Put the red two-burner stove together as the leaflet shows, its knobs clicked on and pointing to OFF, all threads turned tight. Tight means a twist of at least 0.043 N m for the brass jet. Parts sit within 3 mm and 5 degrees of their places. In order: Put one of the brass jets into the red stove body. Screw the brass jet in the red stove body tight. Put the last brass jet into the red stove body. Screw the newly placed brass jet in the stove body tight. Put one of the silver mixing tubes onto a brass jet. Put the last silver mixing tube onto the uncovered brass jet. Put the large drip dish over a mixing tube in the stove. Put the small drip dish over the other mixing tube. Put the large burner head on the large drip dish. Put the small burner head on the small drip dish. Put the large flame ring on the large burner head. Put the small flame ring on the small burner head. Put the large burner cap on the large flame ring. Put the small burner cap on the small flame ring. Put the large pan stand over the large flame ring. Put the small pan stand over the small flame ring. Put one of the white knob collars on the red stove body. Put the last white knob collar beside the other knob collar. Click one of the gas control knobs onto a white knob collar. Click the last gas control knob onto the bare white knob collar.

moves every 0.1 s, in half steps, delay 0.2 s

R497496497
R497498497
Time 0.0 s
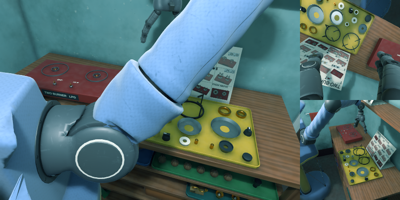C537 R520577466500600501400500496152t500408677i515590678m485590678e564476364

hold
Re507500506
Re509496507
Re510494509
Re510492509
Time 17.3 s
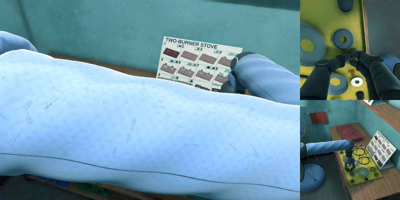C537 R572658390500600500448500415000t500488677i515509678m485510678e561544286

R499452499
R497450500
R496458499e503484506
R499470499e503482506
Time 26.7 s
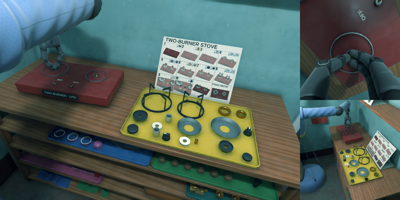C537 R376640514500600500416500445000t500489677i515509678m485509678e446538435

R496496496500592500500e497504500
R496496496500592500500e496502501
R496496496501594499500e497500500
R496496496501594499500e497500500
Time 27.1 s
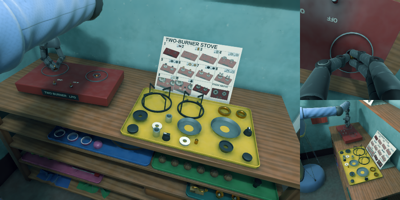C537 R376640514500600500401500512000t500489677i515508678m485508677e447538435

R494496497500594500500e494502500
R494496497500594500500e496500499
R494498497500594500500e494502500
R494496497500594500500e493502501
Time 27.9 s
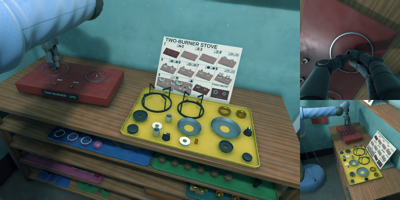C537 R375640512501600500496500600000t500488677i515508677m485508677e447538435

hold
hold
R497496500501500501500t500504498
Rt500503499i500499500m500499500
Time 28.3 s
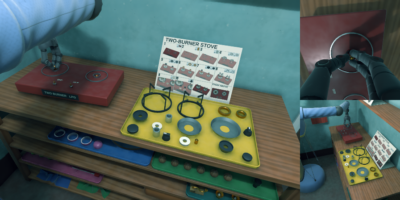C537 R374640512501600500536500593000t500488677i515508678m485508677e447538435

Rt500497499i500504500m500504500
Rt500492500i500510501m500510501
Rt500492500i500511500m500511500
R497498497t500494500i500509500m500510500
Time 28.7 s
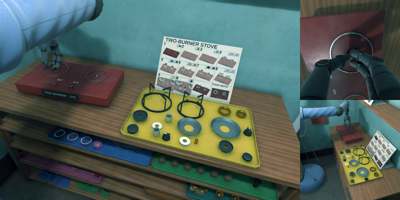C537 R374640512500600500537500593000t500488677i515509678m485509678e447538435

Ri500504500m500504500
hold
hold
R499498499500474500500e489480506
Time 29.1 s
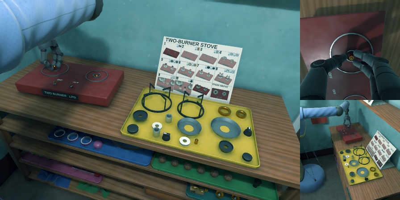C537 R374640512500600500536500593018t500479676i515520678m485520678e447538435

R501498499500434500500
R501496499500410500500e493468504
R501498499500402500500
R501498499500400500500
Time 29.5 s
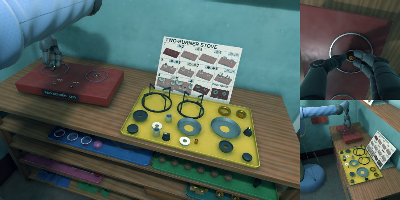C537 R374640513500600500505500600018t500479676i515520678m485520678e447534436

R501498499500398500500e489468506
R501498499500400500500
R501496501500398500500
R501498501499398501500e486468503
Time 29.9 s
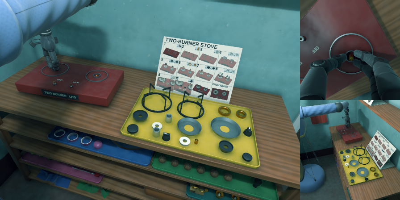C537 R375640513501600500435500576018t500479676i515520678m485520678e446527436

R500498503499398501500
R500496503500398500500
R499496501500396500500e476462501
R499496501500396500500
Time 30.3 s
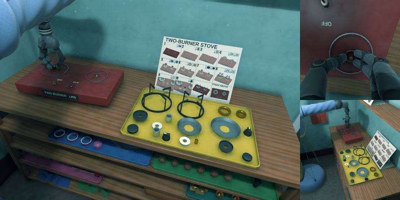C537 R375640514500600500400500509018t500479676i515520678m485520678e444519436

R496498501500396500500
R496498501499394501500
R496498501499394501500e465460499
R497496500501392501500
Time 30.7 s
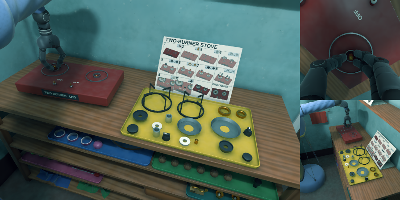C537 R375640514501600500424501435018t500479676i515520678m485520678e439510436

R496496499501394501500
R496498499500396500500
R496498499500394500500e458462494
R496498496500392503500
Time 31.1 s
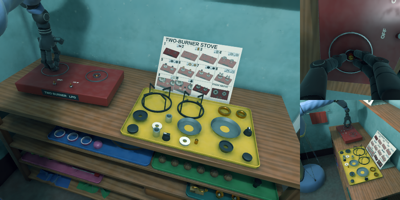C537 R374640515501600500494500400018t500479676i515520678m485520678e432500436

R497496494499394501500
R497496494499396501500
R496496496500404503500
R499498496501412501500
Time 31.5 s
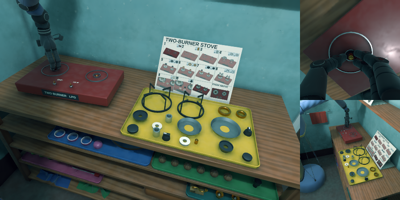C537 R373640514501600500568499427018t500479676i515520678m485520678e423491434

R500496494501414501500e473486496
R499498493499414501500e490498499
R500496497499422501500e506510503
R500498497500452500500
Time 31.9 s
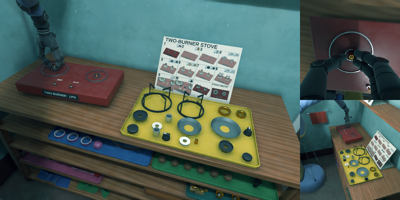C537 R373640514501600500599499486018t500479676i515520678m485520678e416485432

R500498497501484501500
hold
hold
Rt500504500i500495500m500496500
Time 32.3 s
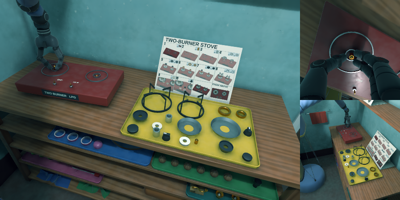C537 R373640513500600500599500516018t500479676i515520678m485520678e416484432

hold
Rt500504500i500495500m500495500
Rt500504500i500495500m500495500
Rt500504500i500500499m500495500
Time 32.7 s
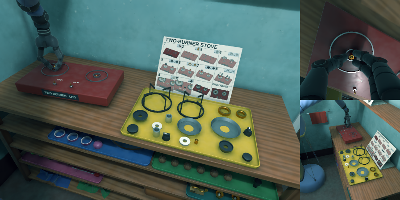C537 R373640513500600500599500515012t500483676i515516678m485516678e416484432

Rt500504500i500501500m500495500
Rt500504500m500495500
Rt500504500m500495500
Rt500501500i500499500m500499500
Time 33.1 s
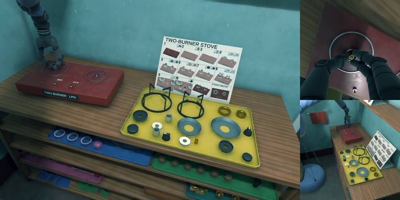C537 R373640513500600500599500515004t500487676i515516678m485511678e416484432

Rt500502499i500496499m500499499
hold
Rt500504498i500495498m500498499
R497498500500522500500i500496499e524532510
R499498501500562500500e554558517
R500498503500592500500
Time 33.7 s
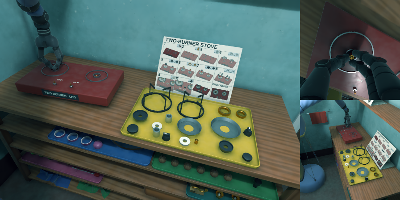C537 R373640513500600500599500515000t500488676i515515678m485507677e416484432

R501498501500604497500
R501496501500606497500
R501498501501606499500
R503498500501606499500
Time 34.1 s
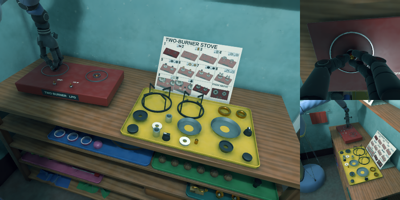C537 R373640514500600500590500456000t500489676i515514678m485506677e427494435

R503496500499606499500
R503498500499606499500
R503498497501606499500
R501496496501606499500
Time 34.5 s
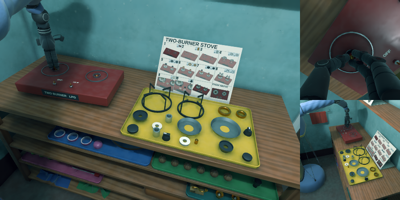C537 R373640515500600500531500405000t500488676i515514678m485506677e435505436

R503496494500606500500
R503498494499604499500e510542501
R500498494499604499500
R499496493499602499500
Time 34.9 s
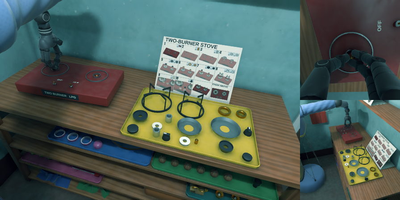C537 R375640515500600500453500412000t500488677i515513678m485506677e442515436

R499498493500600500500
R497498492501600499500
R496496490501600499500e503534500
R494496492500600500500e500530500
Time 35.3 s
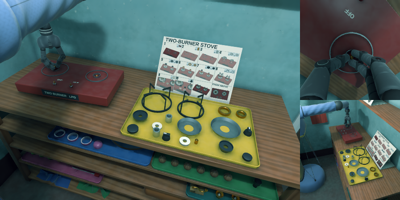C537 R375640514500600500404500471000t500488676i515513678m485506677e445524436

R493498493500598500500
R492498494500598500500
R489498494500596500500
R489498494500596500500
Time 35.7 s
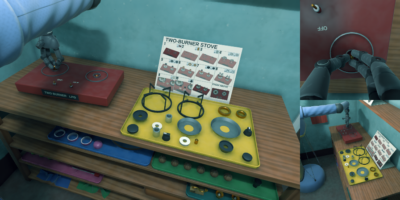C537 R376640513501600500410500544000t500489676i515513678m485507677e447531436

R489498497500596500500e489528500
R489496497500592500500e487516501
R489496497500574500500e492502500
R490498499500538500500e492500500
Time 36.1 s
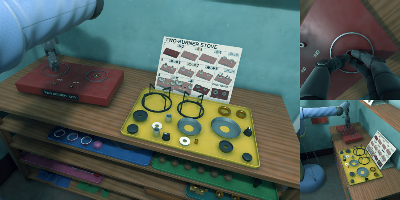C537 R375640512500600500463500593000t500489676i515512678m485507677e448537435

hold
hold
Rt500503499
Rt500501500i500501500m500502500
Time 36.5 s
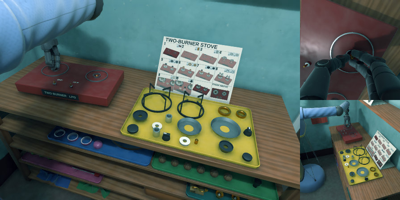C537 R375640512500600499497501600000t500489676i515513678m485507677e447538435

Rt500495500i500504500m500507500
Rt500491501i500506501m500511501
Rt500491500i500506500m500512501
Ri500504500m500510501
Rt500498500i500502500m500504500
hold
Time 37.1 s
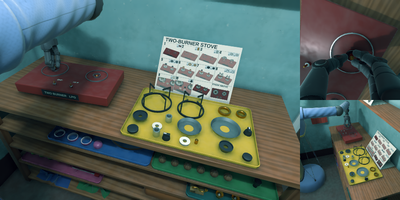C537 R374640512500600499496501600014t500481677i515518678m485517678e447538435

R499496499501496499500m500499500
R499498499501464499500e492480503
R500498500500426500500
R501496501500406500500
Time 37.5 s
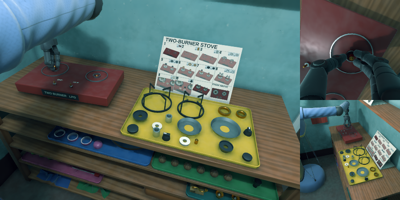C537 R374640512501600500495500600018t500479677i515519678m485520678e447537435

R503498500499402501500e493470501
R501498501499402501500
R501496501500400500500
R500500500500400500500
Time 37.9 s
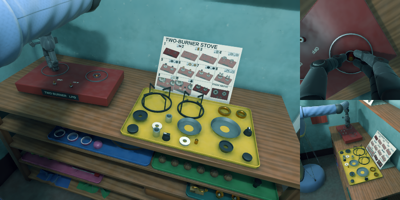C537 R375640513501600500437501577018t500479677i515519678m485520678e446530436

R500496503501398501500e492466503
R500496503500398500500
R500496500500400500500
R497496500499398501500
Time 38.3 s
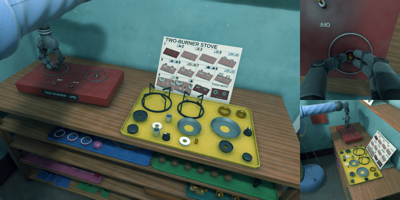C537 R375640514501600500401501512018t500479677i515519678m485520678e445523436

R496498501499396501500e476464501
R496498504500396500500
R496498501500394500500
R496498499500394500500e470460499
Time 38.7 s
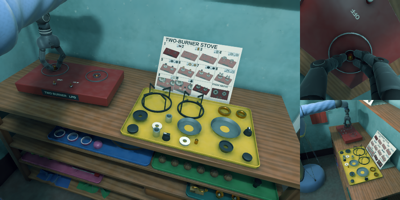C537 R375640514500600500421500439018t500479677i515519678m485520678e441515437

R496496499500394503500
R496496499500394503500
R494498497500394500500
R496498496500394500500e459462496
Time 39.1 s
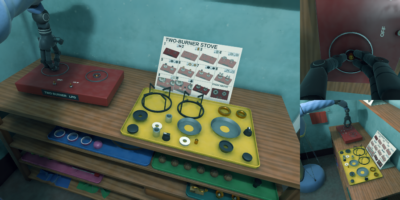C537 R374640515501600500489500401018t500479677i515519678m485519678e435505436

R496496496500394500500
R497496494500394503500
R497498494500394503500
R500498494499398501500e459466490
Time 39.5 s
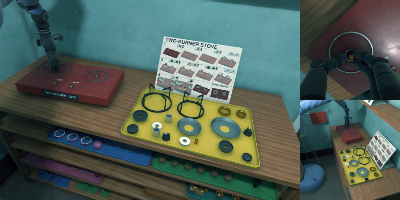C537 R373640515501600500564499423018t500479677i515519678m485519678e427495435

R500496494500404500500
R500498494501412501500
R500498494500414503500e486492497
R501496496499416501500e499504501
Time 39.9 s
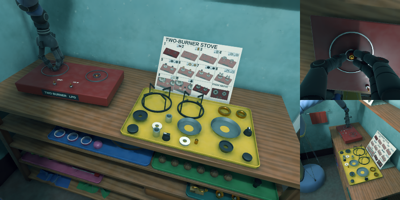C537 R373640514501600500599499489018t500479677i515520678m485519678e418487433

R501498496499426501500e507512504
R501498496500458500500
R500498497500488500500
hold
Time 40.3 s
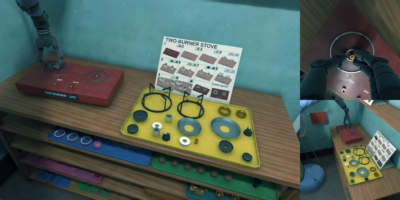C537 R373640513501600500587500549018t500479677i515520678m485519678e416484432

hold
Rt500505500i500495500m500495500
hold
Rt500505500m500495500
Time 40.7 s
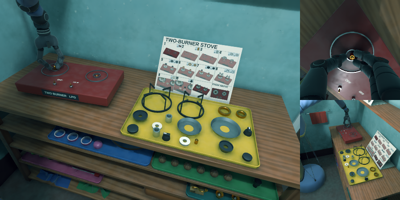C537 R373640513501600500584500554018t500479677i515519678m485519678e416484432

Rt500505500i500501500m500495500
Rt500505500i500501500m500495500
Rt500505500m500495500
Rt500505500m500495500
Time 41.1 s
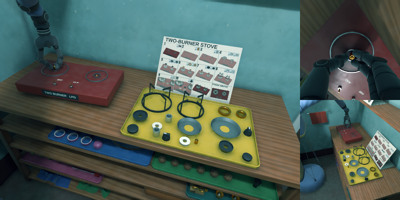C537 R373640513501600500585500553006t500486677i515517678m485513678e416484432

Rt500502499i500499500m500499499
Rt500503498i500497499m500499499
Rt500502498
hold
hold
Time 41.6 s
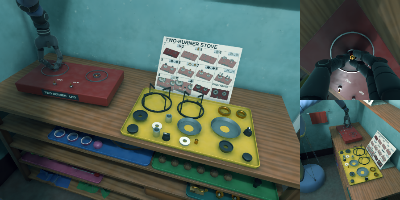C537 R373640513501600500585500553002t500489677i515517678m485509678e416484432

R499498499500512500500e518524507
R497498500500550500500i500498500e554552514
R499498501501586499500
R500498503501602499500
R499498501501606499500t500503499
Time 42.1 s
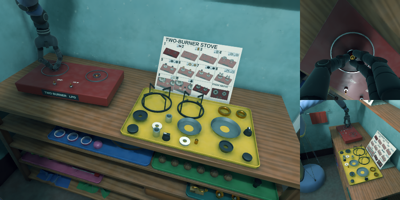C537 R372640513500600500595500530001t500489676i515516678m485509677e422489433

R500498503501608499500i500498499m500499500
R500498503499606499500t500504499
R501498501499606499500
R501498499501606499500
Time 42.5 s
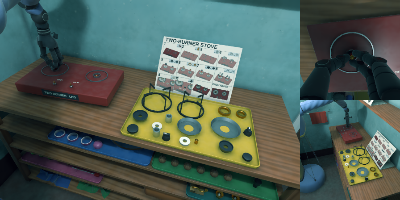C537 R373640514500600500588500453001t500489676i515516678m485509677e431499435

R501498499501604499500
R503498497499606499500
R503498497499606499500
R501498496501606499500i500499500
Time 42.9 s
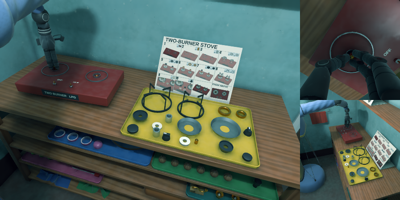C537 R373640515500600500528500404001t500489677i515515678m485508677e438509436

R500498494501604499500
R500498494499602499500
R499498493499602499500e501540501
R499498493500602500500i500498499
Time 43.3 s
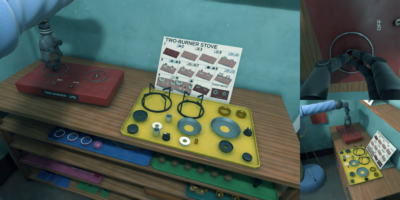C537 R375640515500600500451500413001t500488677i515515678m485508677e443519437

R497498492500600500500
R496498493500600500500e499534501
R494498492500600500500
R492498492500598500500
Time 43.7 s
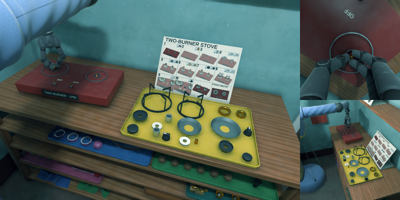C537 R376640514500600500404500472001t500488677i515515677m485508677e446527436

R492500492500598500500
R490498493500596500500
R489498494500594500500
R487498496500592500500e487516501
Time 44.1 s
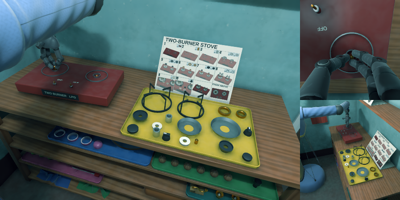C537 R376640513500600500411500545000t500488677i515514677m485508677e448534435

R487498496500590500500e484504504
R487498496500592500500e489500503
R487498499500590500500e486504503
R489496500500560500500e486502503
